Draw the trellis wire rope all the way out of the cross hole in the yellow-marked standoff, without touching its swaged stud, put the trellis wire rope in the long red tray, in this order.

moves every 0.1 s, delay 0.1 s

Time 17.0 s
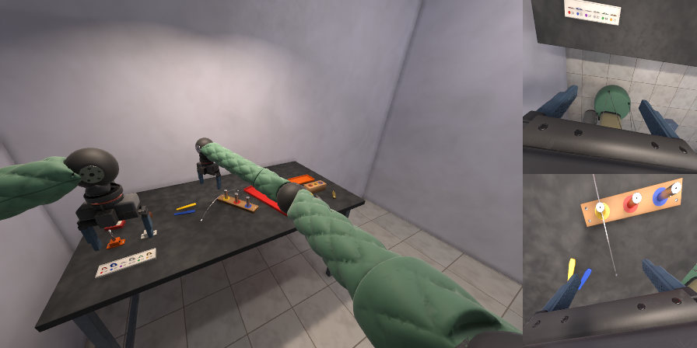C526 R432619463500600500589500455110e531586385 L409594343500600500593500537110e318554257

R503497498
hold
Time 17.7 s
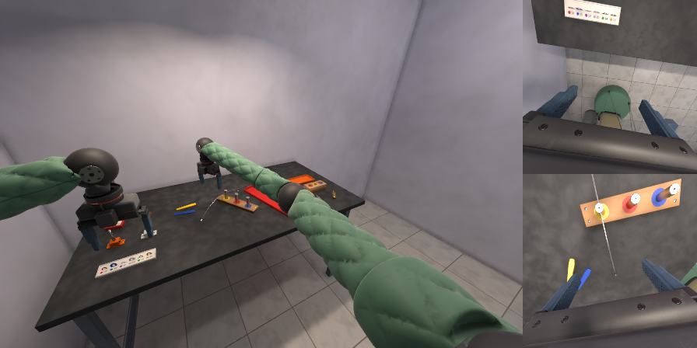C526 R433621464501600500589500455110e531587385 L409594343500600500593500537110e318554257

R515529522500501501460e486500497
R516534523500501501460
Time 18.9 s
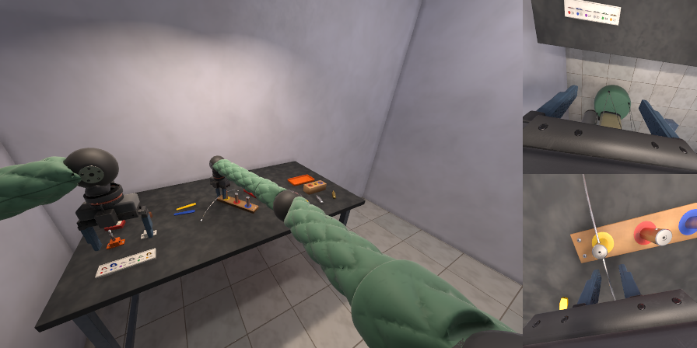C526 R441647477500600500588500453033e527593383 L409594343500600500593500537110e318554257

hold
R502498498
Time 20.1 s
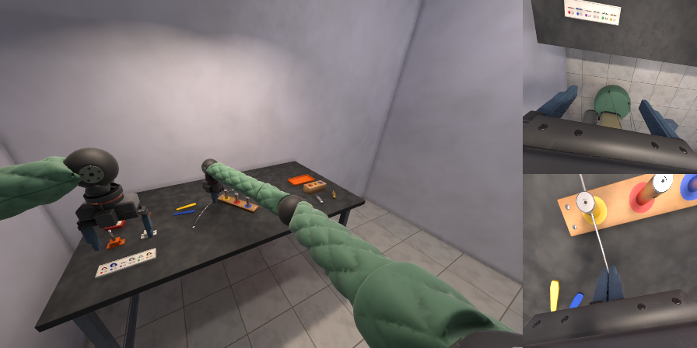C526 R433647462501600500588500453001e533600382 L409594343500600500593500537110e318554257

R486499472
R488498474
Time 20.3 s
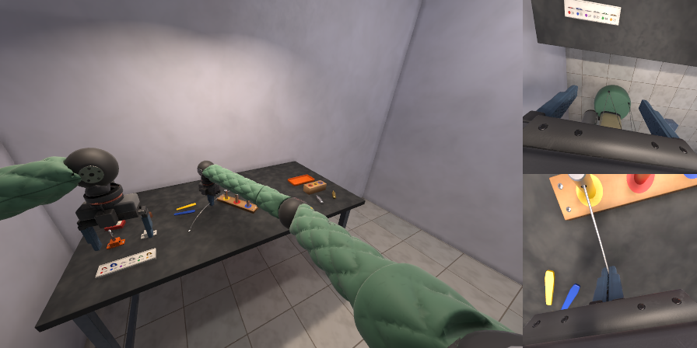C526 R430647456501600500588500453001e533602381 L409594343500600500593500537110e318554257

R488498474
R486499472e491504496
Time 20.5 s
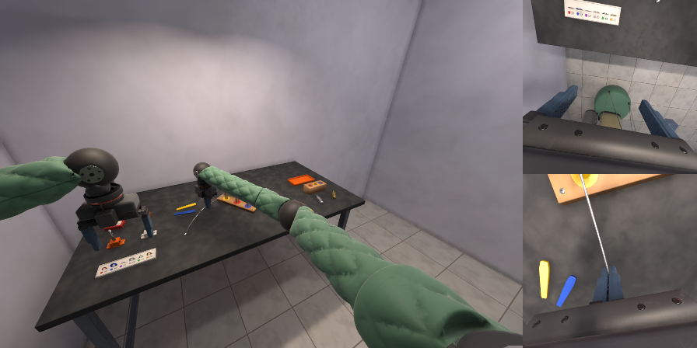C526 R427647451501600500588500453001e533604381 L409594343500600500593500537110e318554257

R485496470
R484490468
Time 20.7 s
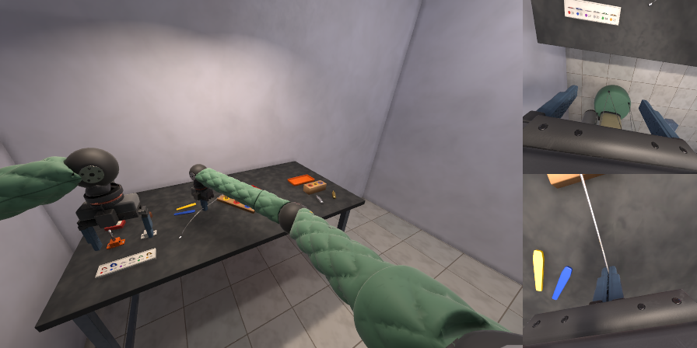C526 R424647445500600500588500453001e533604381 L409594343500600500593500537110e318554257

R487478473
R492462483
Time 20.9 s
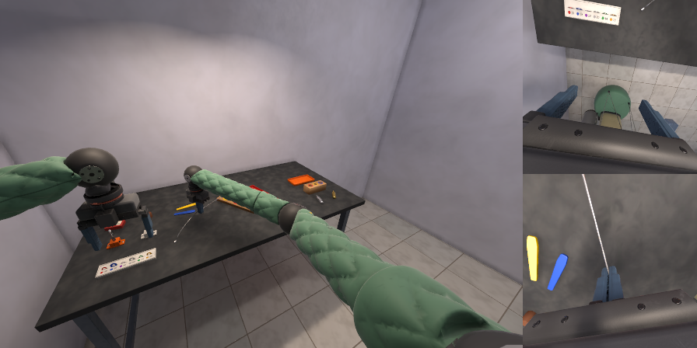C526 R420645438500600500588500453001e532605380 L409594343500600500593500537110e318554257

R497449491
R500447496
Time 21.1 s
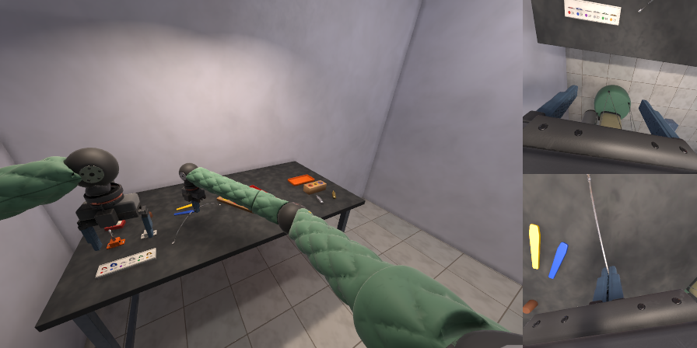C526 R419636435500600500588500453001e531602381 L409594343500600500593500537110e319554258

R501447499e489473506
R501452499e492464509
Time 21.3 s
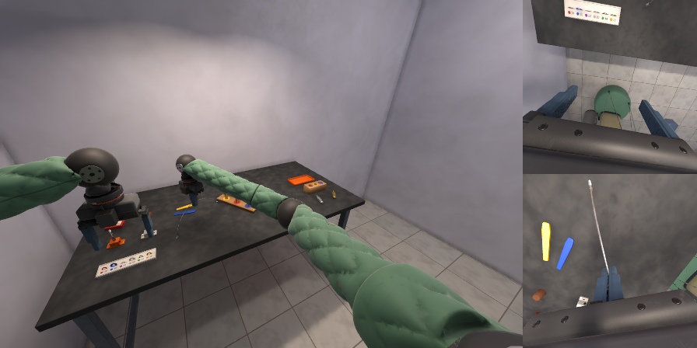C526 R418624435500600500588500453001e530596383 L409594343500600500593500537110e318554258

R501463500e496467507
R501472500e495473505
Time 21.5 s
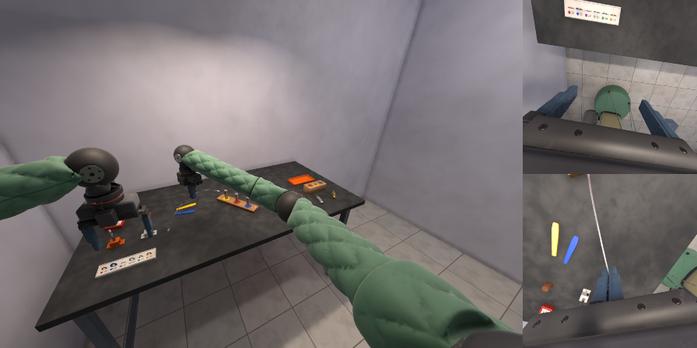C526 R418615435501600500588500453001e531589385 L409594343500600500593500537110e318554258

R502485499e496484502
R502492500
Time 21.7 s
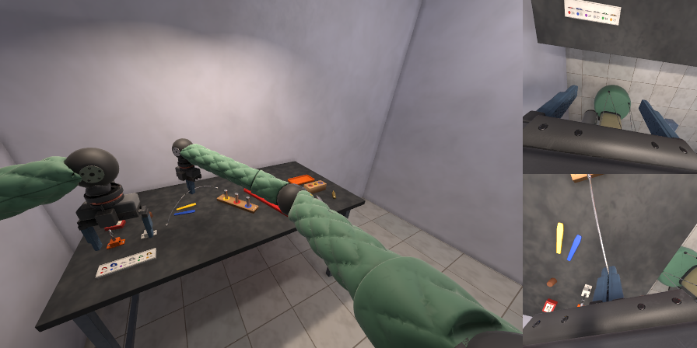C526 R418611435500600500588500453001e532585386 L409594343500600500593500537110e318554258

hold
R501498499
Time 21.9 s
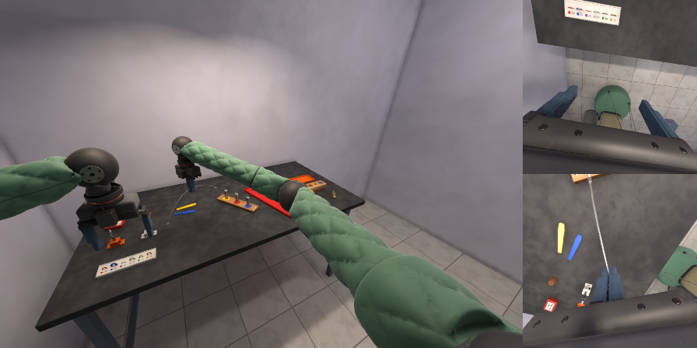C526 R418610435501600500588499453001e532584386 L409594343500600500593500537110e318554258

hold
hold
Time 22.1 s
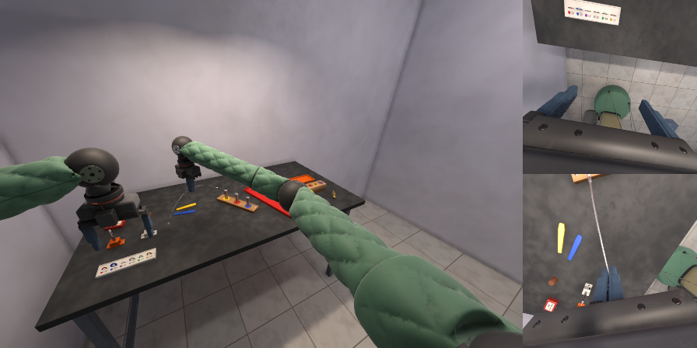C526 R418610435501600500588499453001e532584386 L409594343500600500593500537110e318554257

hold
R508498503500497501500
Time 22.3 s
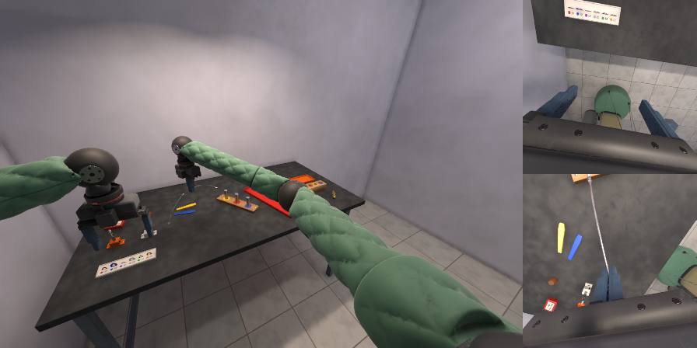C526 R418610435501600500588499453001e532584386 L409594343500600500593500537110e319554258

R517498508500494501500
R527499513500491500500
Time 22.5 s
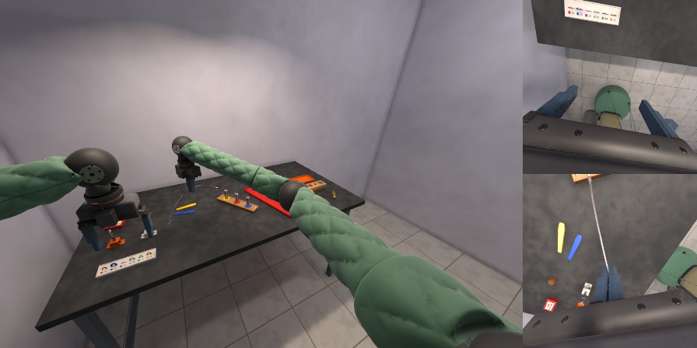C526 R420610436500600500590500456001e535585387 L409594343500600500593500537110e319554258

R534499517500487500500
R541498521500484500500
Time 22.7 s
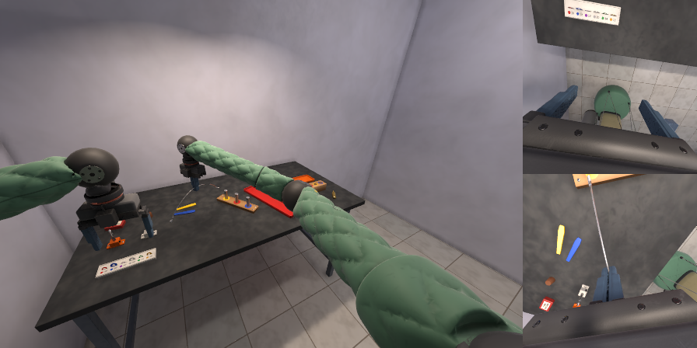C526 R426610439500600500593500463001e540585387 L409594343500600500593500538110e319554258

R545498523500483500500e526494504
R547498524500482500500
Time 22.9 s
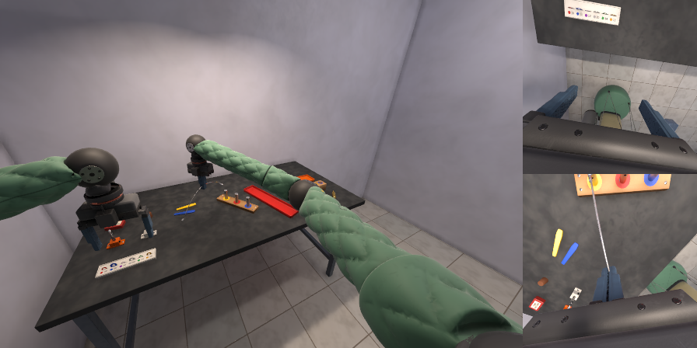C526 R435610444500600500597500474001e547583388 L409594343500600500593500537110e318554257

R547498524500482500500
R547498524500482500500
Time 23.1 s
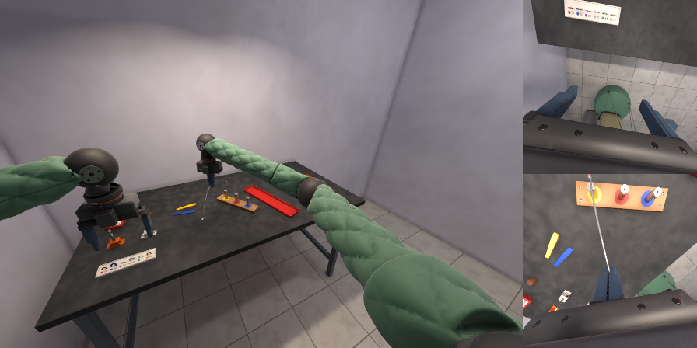C526 R444610449500600500599500488001e554582389 L409594343500600500593500537110e318554257

R547498525500482500500
R548498525500482500500e523494500
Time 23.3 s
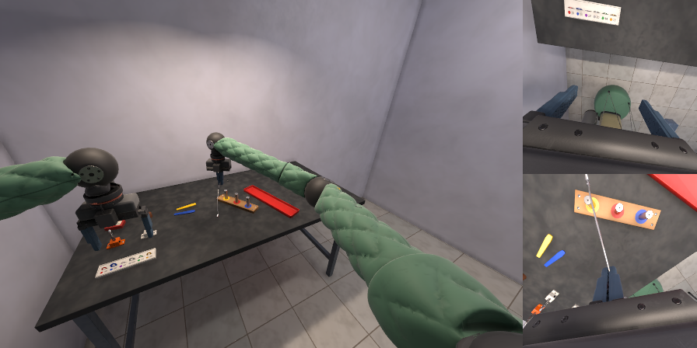C526 R454610455500600500600500501001e561582389 L409594343500600500593500537110e318554257

R547499524500482500500e521493500
R547499524500482500500e519495499 L501498499
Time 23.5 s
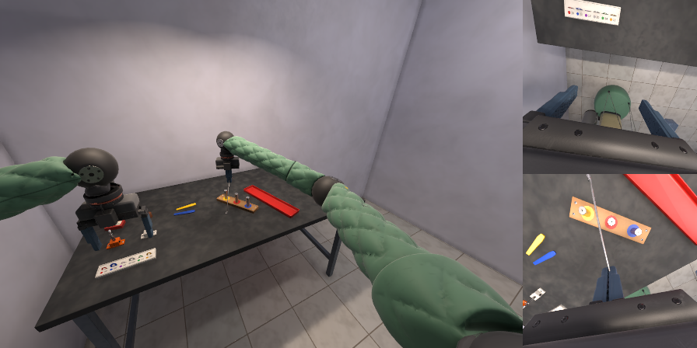C526 R464610460500600500599500514001e568580389 L409594343500600500593500537110e318554257

R548499525500482500500e517495499
R546498524500482500500e514495499
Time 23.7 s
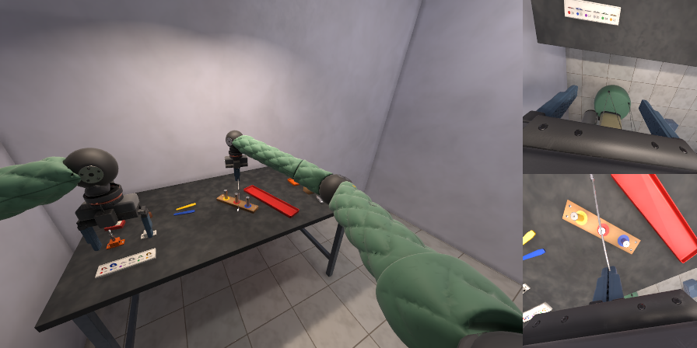C526 R474610466500600500596500527001e573579389 L408594343500600500593500537110e318554257

R548498525500482500500e514493499
R547501524500482500500
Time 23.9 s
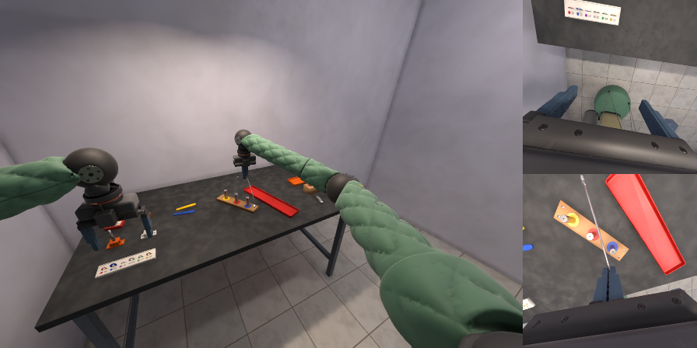C526 R483610471500600500591500540001e578577388 L408594343500600500593500537110e318554257

R546505524501482500500
R545514523501481500500
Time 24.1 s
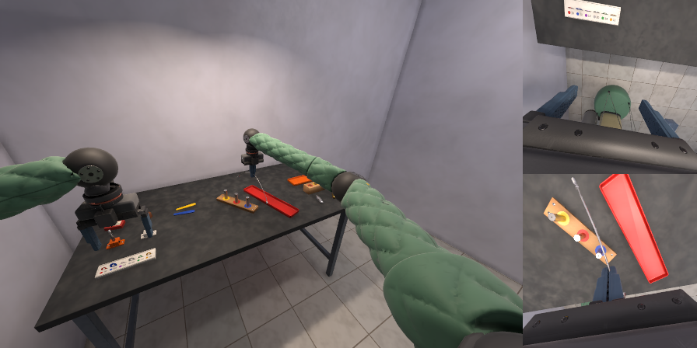C526 R493611477500600500585500552001e583577387 L408593343500600500593500537110e318554257

R541522521500482500500
R532530516500487499500
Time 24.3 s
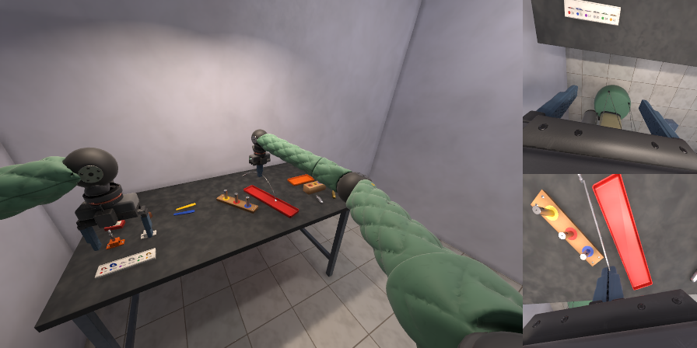C526 R502614482500600500577500563001e586578387 L408593343500600500593500537110e317554257

R525538513500492499500
R515540507501496500500e493516499
